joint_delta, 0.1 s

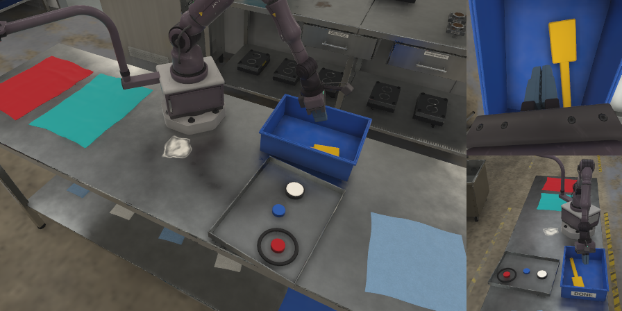R joints -49 39 -1 108 26 12 143, 297 356 978, 19 33 -92, 87 -49 0, 1. Camera 998 -154 1664, -66 20 -73, 30 95 -1

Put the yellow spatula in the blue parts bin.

R496506491502500501503540
